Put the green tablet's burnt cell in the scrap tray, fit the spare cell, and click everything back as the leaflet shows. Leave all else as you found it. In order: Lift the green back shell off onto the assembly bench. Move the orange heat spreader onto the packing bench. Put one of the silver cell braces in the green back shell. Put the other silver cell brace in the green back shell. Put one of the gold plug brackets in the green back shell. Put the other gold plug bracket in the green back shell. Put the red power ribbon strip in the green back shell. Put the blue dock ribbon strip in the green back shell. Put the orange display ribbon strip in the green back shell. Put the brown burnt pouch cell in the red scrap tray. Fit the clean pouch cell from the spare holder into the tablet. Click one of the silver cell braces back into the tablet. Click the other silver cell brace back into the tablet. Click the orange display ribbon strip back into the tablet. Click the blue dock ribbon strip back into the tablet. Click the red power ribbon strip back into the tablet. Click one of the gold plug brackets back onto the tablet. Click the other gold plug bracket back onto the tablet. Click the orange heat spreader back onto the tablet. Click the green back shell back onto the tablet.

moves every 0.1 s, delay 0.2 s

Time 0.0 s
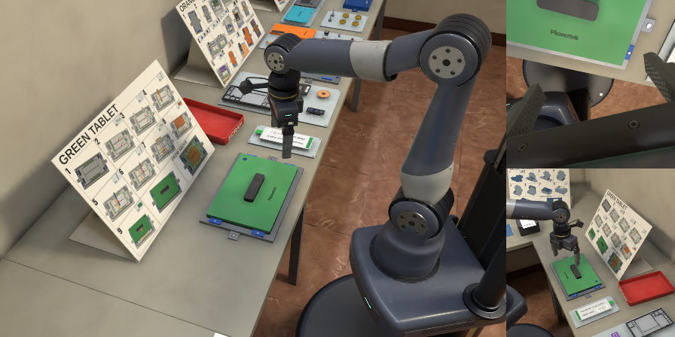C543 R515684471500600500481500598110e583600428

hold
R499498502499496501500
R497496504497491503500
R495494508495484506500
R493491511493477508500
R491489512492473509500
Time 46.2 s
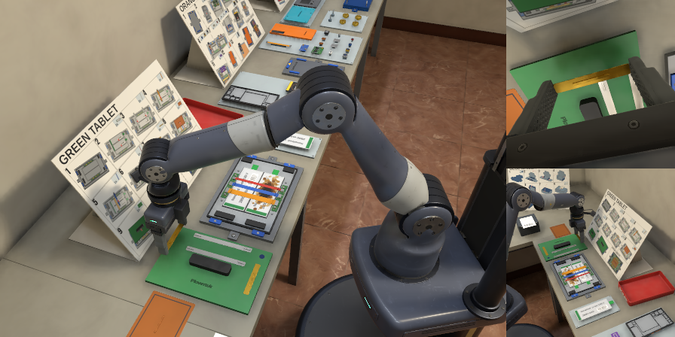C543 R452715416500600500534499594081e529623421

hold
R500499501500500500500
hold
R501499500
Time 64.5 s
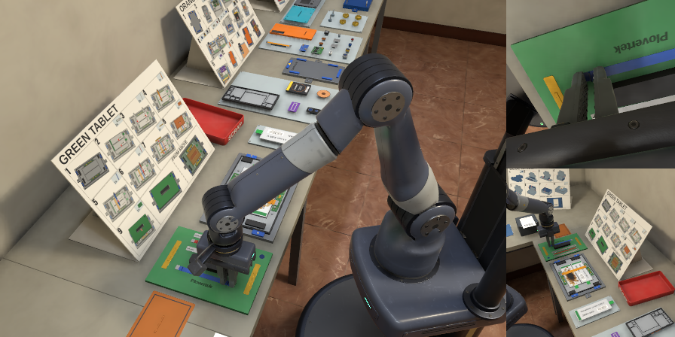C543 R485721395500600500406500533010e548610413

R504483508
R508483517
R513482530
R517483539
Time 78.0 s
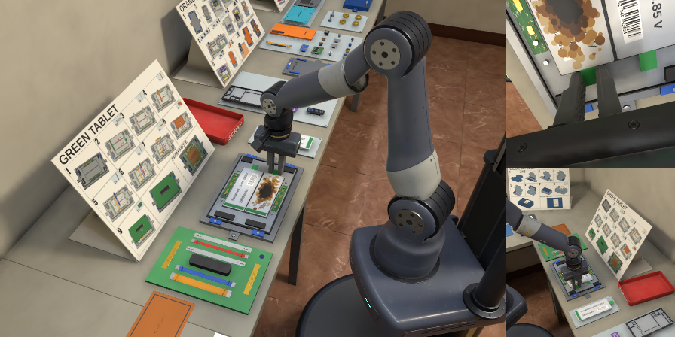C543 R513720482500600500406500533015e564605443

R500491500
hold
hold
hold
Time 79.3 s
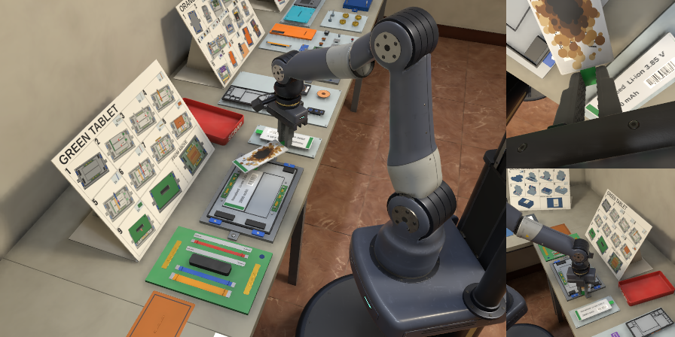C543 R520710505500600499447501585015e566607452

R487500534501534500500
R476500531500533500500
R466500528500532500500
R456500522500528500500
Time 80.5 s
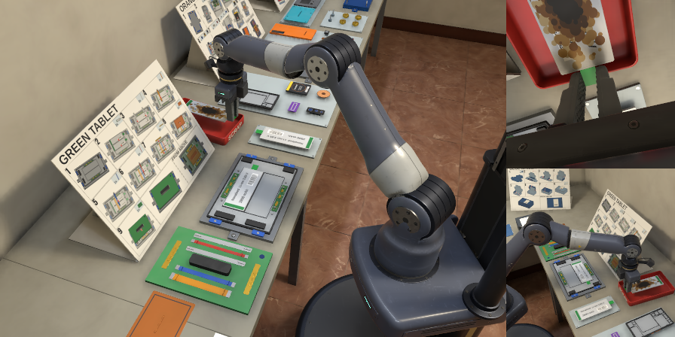C543 R480711529500600499542500591015e539632473

hold
hold
R501499500501501500500
R501498500
R501498499500500500500
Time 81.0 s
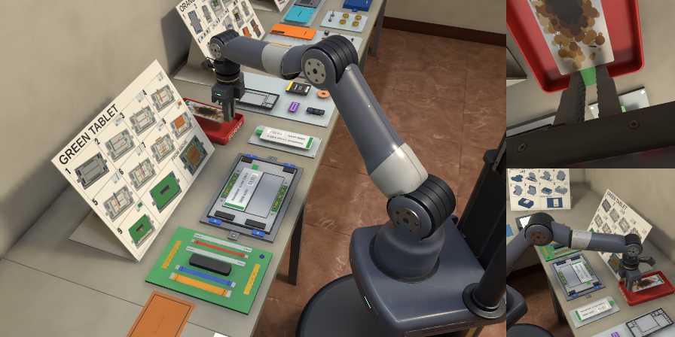C543 R480711529500600500542500591015e539632473

hold
hold
R494507501
R488514502
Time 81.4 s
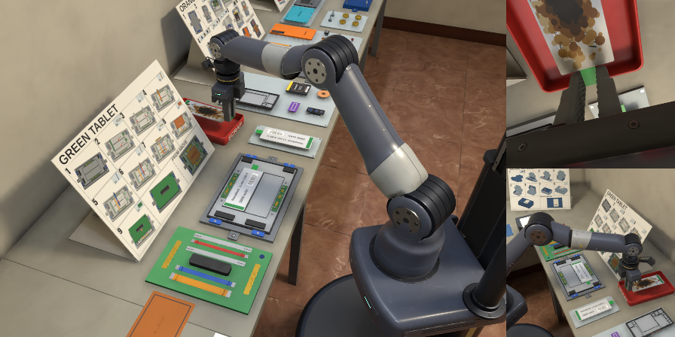C543 R480711529500600500543500590015e539632472

R490520502
R497521500
R501517499
R500512499
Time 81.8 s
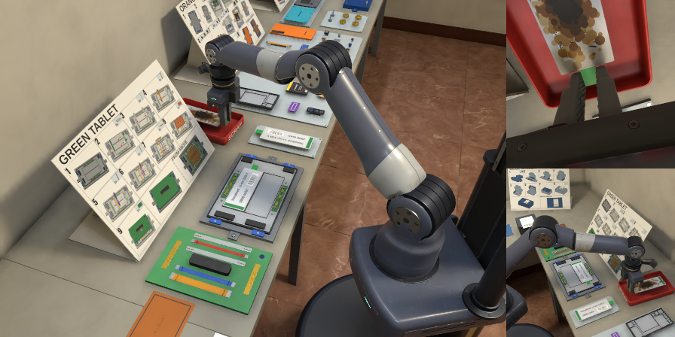C543 R476718530500600500543500590015e536637475

R500506500
R501502500500501500510
R501501499500501500507
hold
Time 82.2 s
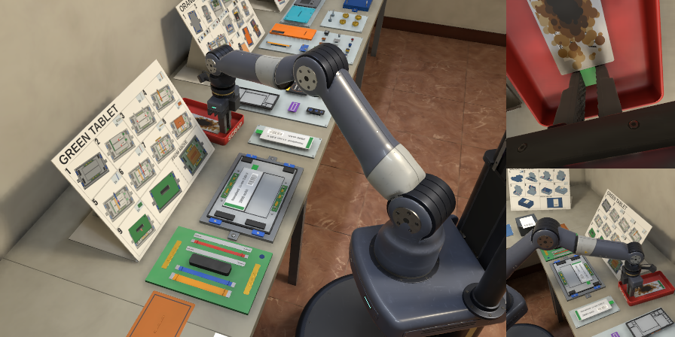C543 R476722530500600500543500590015e535638475

hold
hold
hold
R500480500
R502464500500499500504
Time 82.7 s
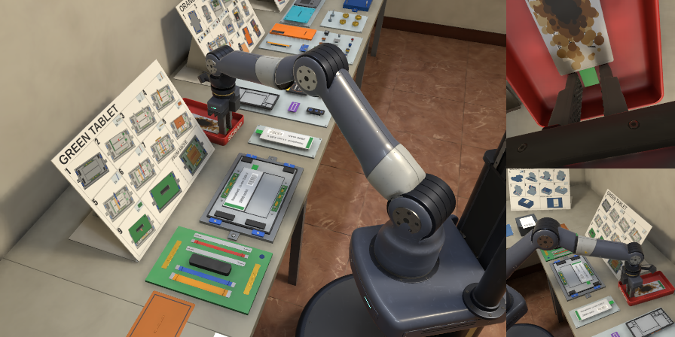C543 R476723530500600500543500590022e535638475

R509468498
R517485496500498500500
R528492494500497500500
R537494492500496500500
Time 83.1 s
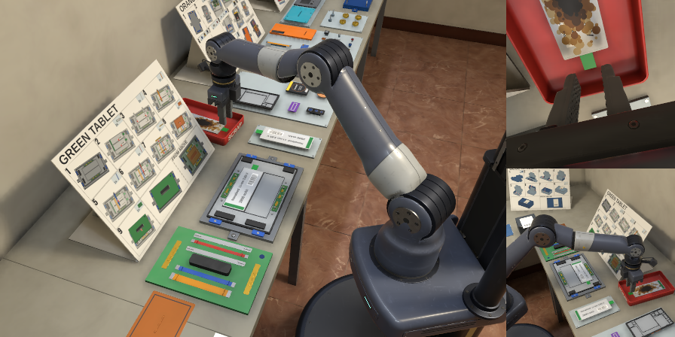C543 R478712530500600500543500590026e538634473

R539497492500495500500
R537500492500495500500
R530502494500497500500
R522503495500498500500
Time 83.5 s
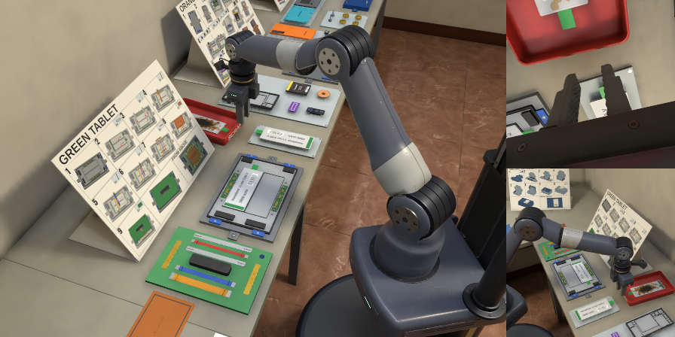C543 R492710527500600500537500593026e547624469

R510502497
hold
hold
hold
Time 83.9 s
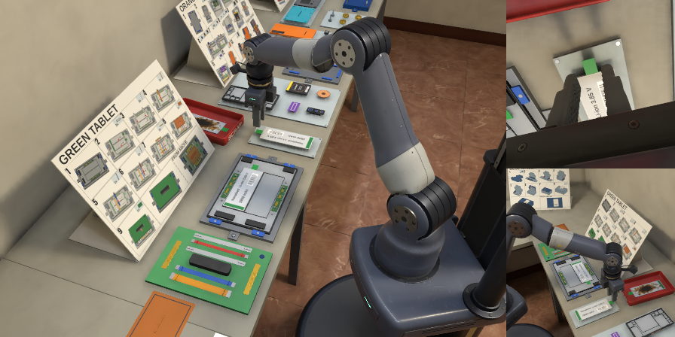C543 R502712525499600500534500594026e553619467

hold
R501509499
R500519498
R500519499
R500513499
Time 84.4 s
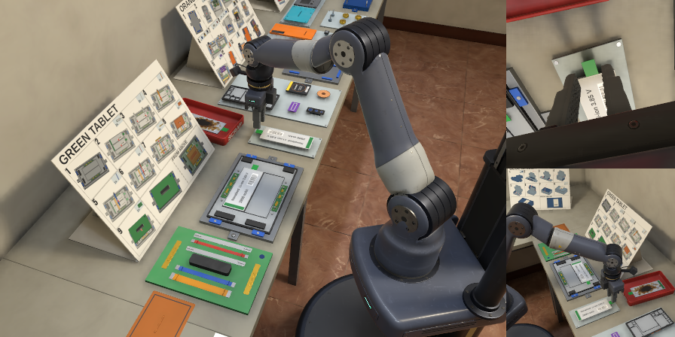C543 R502714525500600500534500594026e552620467

R501508499
hold
R500500500
R500500500500500500474
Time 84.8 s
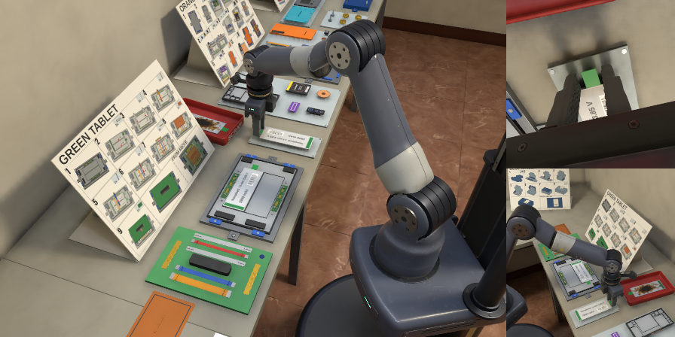C543 R501720525500600500534500594026e551621469

hold
hold
hold
hold
R501495499
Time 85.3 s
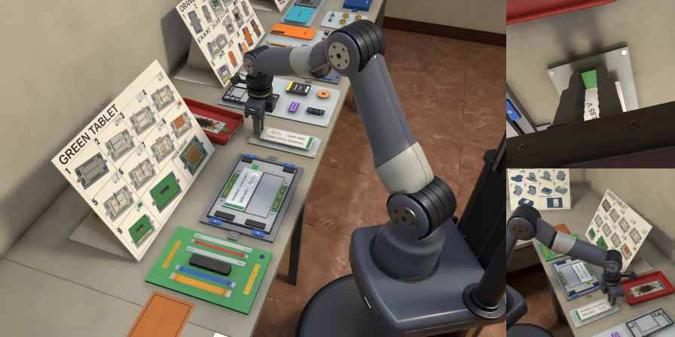C543 R501720525500600500534500594015e550622469

R501490499
R500486500
R500486500
R500491499
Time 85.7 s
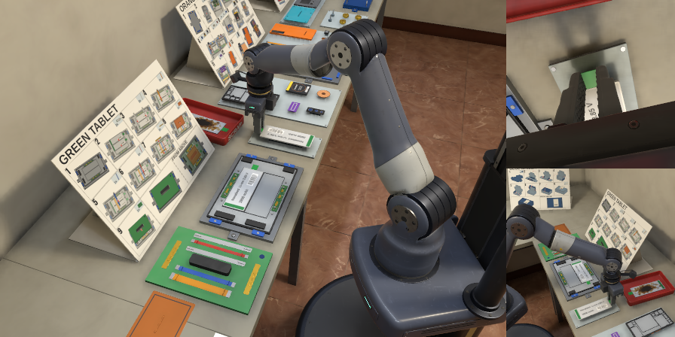C543 R501716525500600500534500594015e551621468

hold
hold
hold
R503495494500506499500
R504491486500513499500
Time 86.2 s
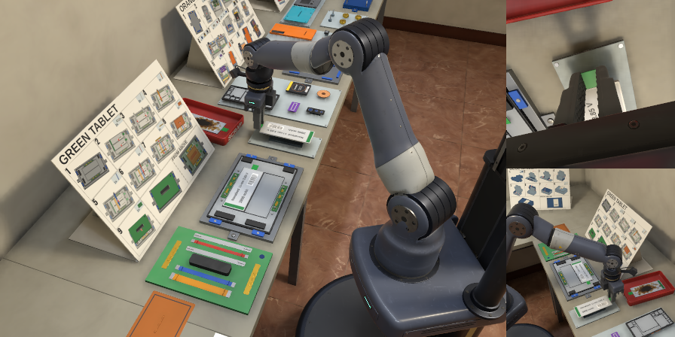C543 R501714525500600500534500594015e552620467

R506489478500521500500
R507490473500527500500
R508493471500530500500
R508497470499530500500
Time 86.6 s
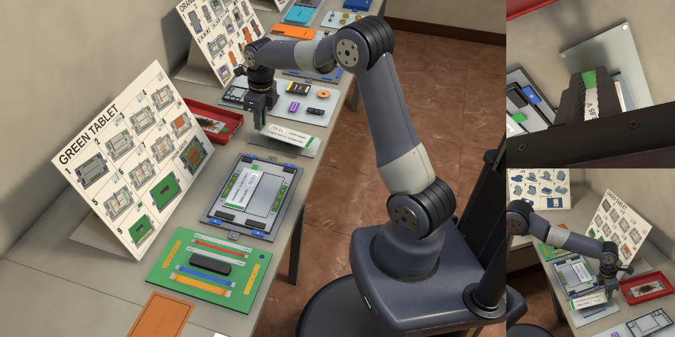C543 R503711518500600500555500583015e555615461

R507499471499529500500
R508500471500530499500
R508500471500530499500
R508499470500531500500
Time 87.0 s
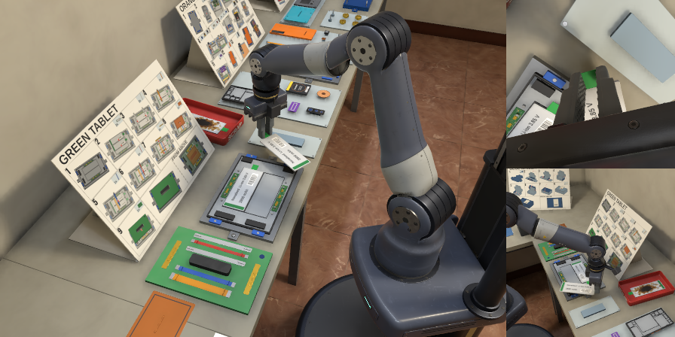C543 R506710505500600500586500550015e560610453

R507499470499530500500
R507500472499529500500
R507504472500528500500
R507507474500527500500
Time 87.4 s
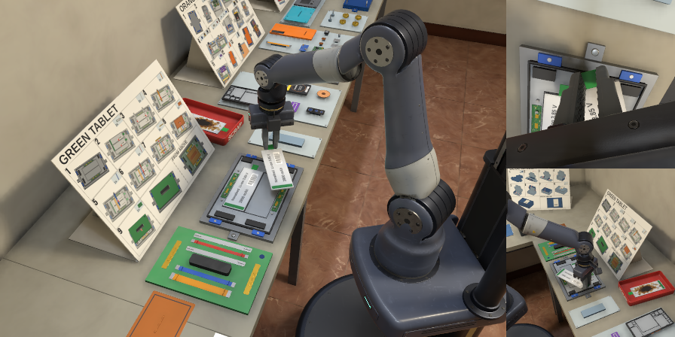C543 R509710494500600500599500512015e563607447

R506509479499522500500
R504509486499515500500
R502505492500508500500
hold
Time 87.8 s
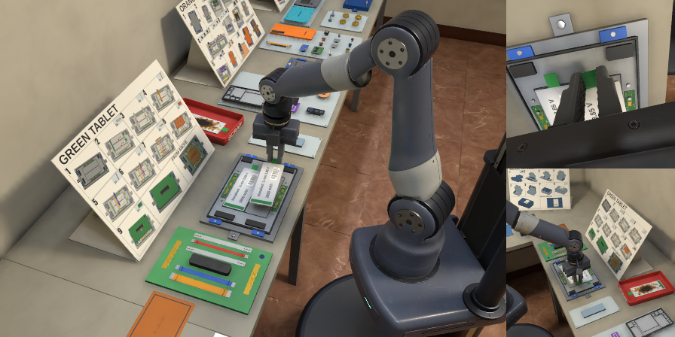C543 R513714483500600500596500471015e566605442

hold
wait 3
R500500500
hold
R500500500
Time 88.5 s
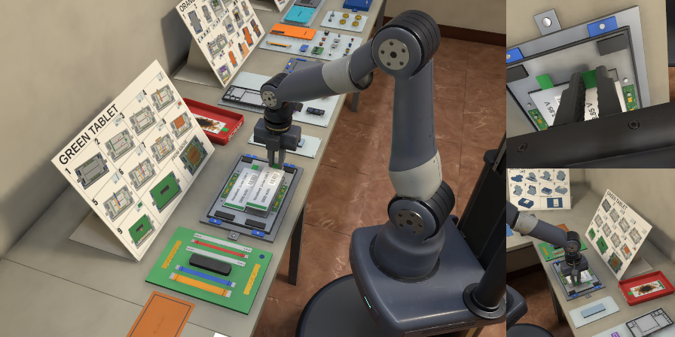C543 R513715481500600500594500466015e566604441

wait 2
R499506500500501505500
R498511499500501509500
R499510499
R500508499500500502500
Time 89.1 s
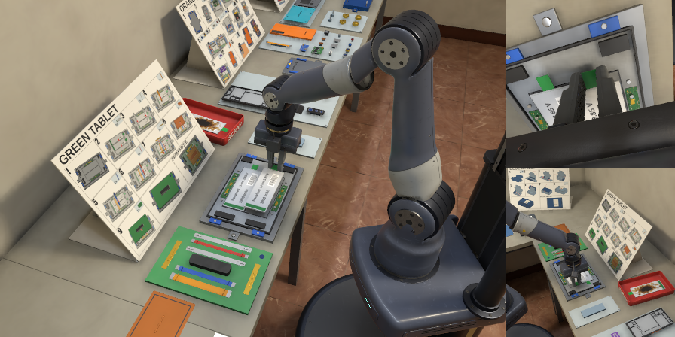C543 R512717481494600500594506466015e567604442

R500506499
R500503500
R503500501
R505500502
